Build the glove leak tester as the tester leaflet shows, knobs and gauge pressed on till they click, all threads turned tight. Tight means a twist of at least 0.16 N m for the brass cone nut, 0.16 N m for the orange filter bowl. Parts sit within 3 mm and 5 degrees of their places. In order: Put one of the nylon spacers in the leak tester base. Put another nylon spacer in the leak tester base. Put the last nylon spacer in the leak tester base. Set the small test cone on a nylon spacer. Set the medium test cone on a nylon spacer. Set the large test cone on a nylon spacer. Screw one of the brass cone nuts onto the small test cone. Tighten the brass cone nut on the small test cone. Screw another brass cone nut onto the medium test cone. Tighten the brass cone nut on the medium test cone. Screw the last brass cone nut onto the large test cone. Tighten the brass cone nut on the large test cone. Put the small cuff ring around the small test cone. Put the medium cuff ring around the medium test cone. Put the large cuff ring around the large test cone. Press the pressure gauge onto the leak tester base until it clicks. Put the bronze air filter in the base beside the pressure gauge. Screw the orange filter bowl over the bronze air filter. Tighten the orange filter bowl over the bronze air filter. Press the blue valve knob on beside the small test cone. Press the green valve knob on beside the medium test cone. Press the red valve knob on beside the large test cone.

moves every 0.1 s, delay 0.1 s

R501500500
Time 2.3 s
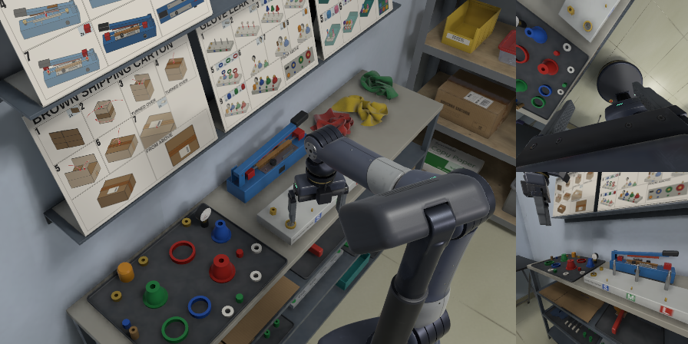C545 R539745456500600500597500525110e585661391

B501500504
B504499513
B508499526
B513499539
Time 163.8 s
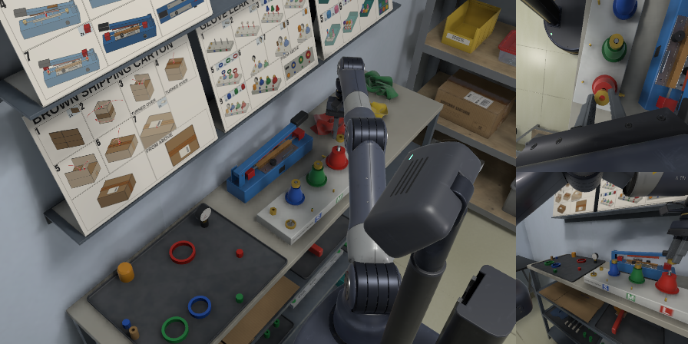C545 R569776563495597477402500521025e569714492

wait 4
R500506499
R500512498
R500513498
R501510499
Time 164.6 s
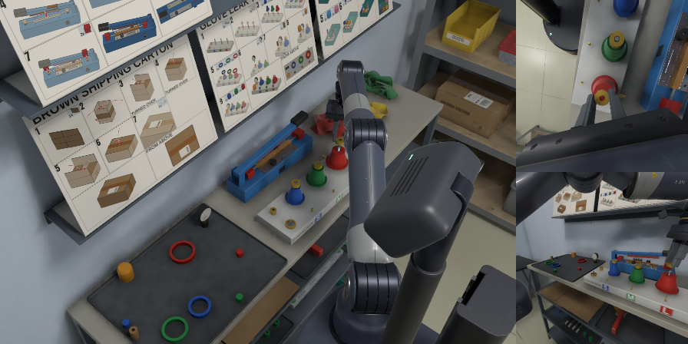C545 R568780562495597477402501521025e569714492

R501508499
R500508499
R500507498
R500506499
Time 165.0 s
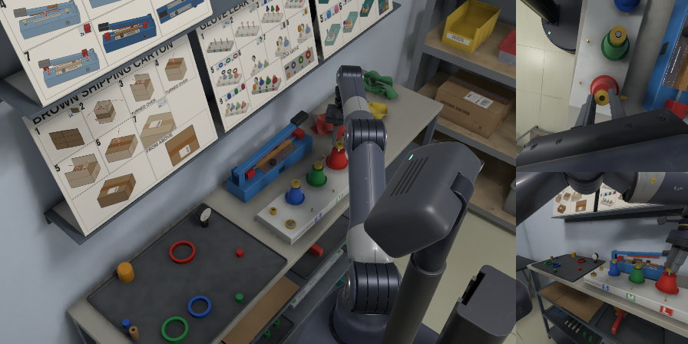C545 R569784563495597477402500521025e569715492

R500503499
hold
hold
R500500498500499500514
hold
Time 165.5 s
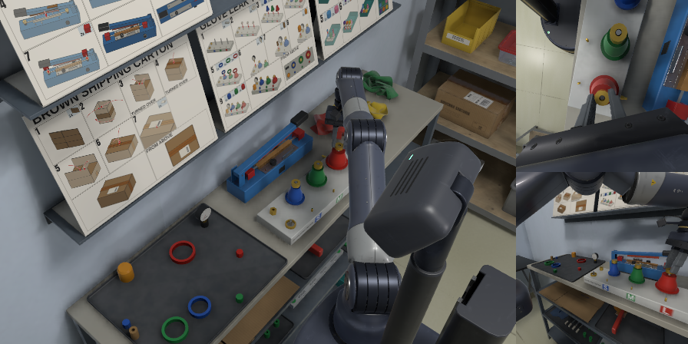C545 R569785563495597477402500521025e569715493

hold
R500499499
R500499499501500500500
R500500499503500500500
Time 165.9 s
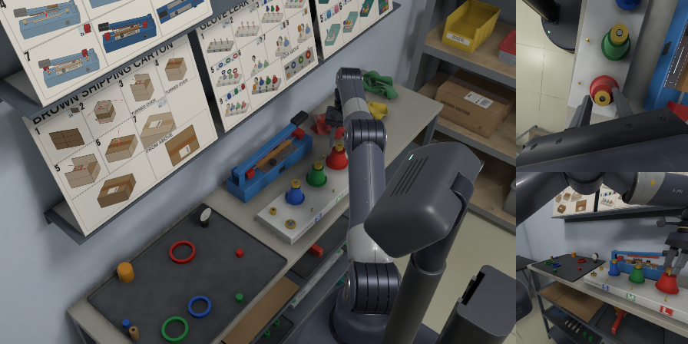C545 R569785562496597477402501521039e569715493

R500500499507500499500
R500500500510500498500
R500500500511500497500
R500500500511500498500
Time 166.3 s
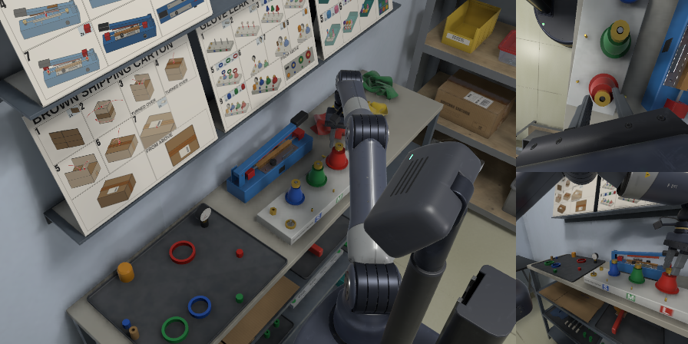C545 R569786563497599486402500521039e569708489

R500499499509500498500
R501499499506500499500
R500499500504500499500
hold
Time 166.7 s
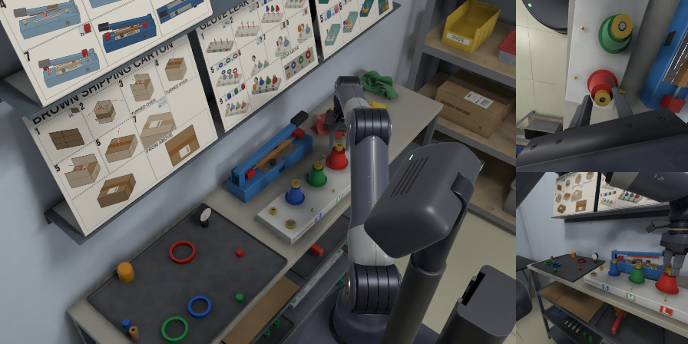C545 R569786563500600499402500521039e568700484

R499499499500500500500
R500499499
hold
hold
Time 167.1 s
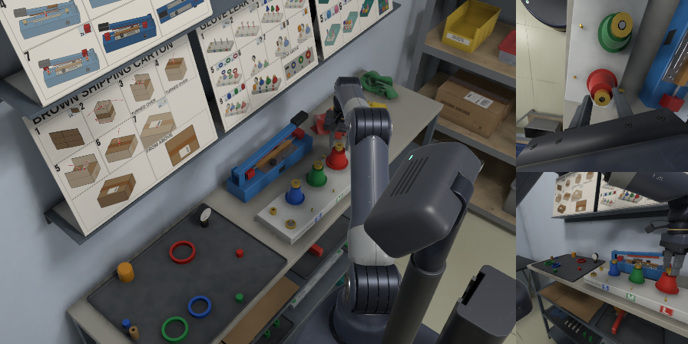C545 R569786563500600500402500521039e568699484

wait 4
R500499500500500500477
hold
R500500499
hold
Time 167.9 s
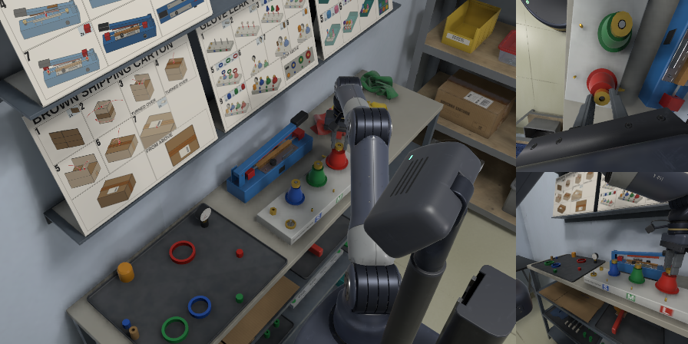C545 R569786563500600500402500521026e568700484

hold
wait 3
R500500499500513500500
R500500499500528500500
R500500499500541500500
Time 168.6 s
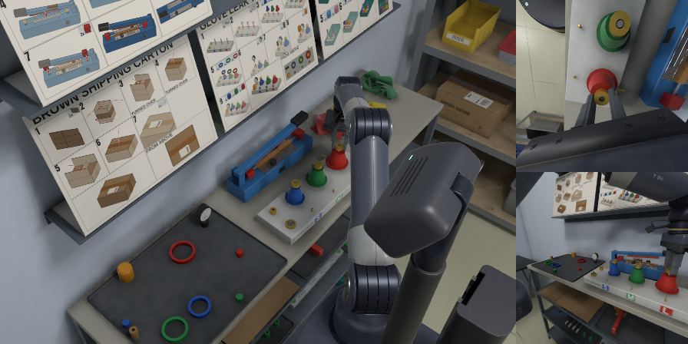C545 R569786563500600500404500528025e568700484

R500500498500550500500
R500500498500554500500
R500500498500555499500
R500500498500556499500
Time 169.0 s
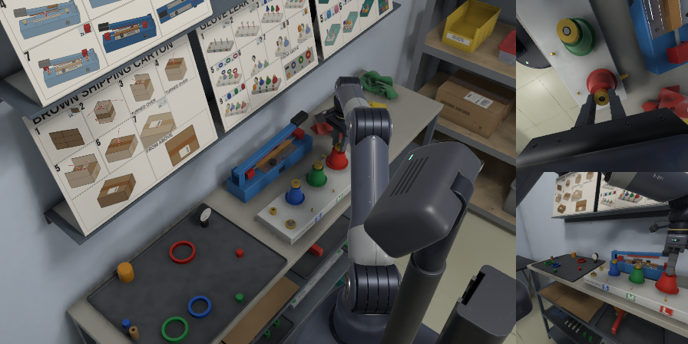C545 R569786563500600500436500577025e568699484

R500500498500555500500
R500500498500556500500
R500500498499555500500
R500500498499554500500
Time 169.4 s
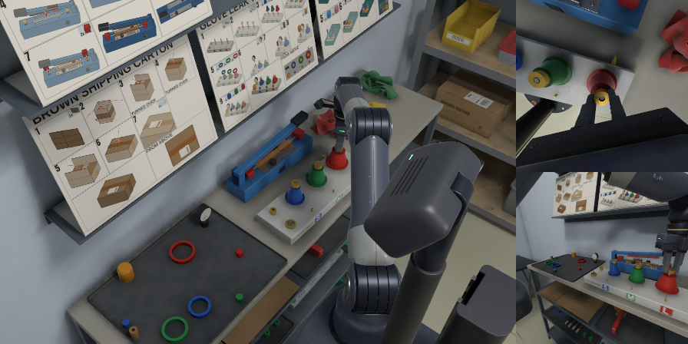C545 R569786563500600500526500597025e568699484

R500500498500556500500
R500500498500556500500
R500500498499556500500
R500500498499554500500
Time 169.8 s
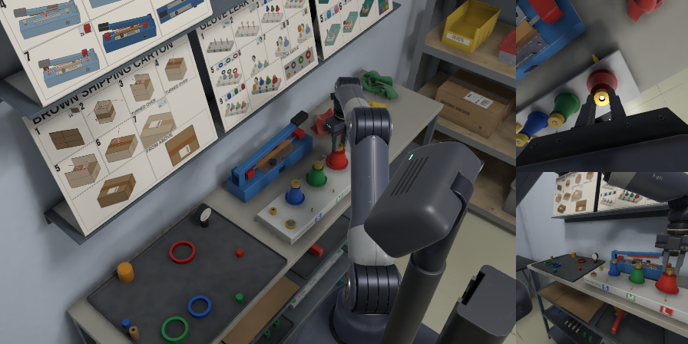C545 R569786563500600501589500546025e568699483

R500500498499554500500
R500500498499555500500
R500500498500555500500
R500500498500556500500
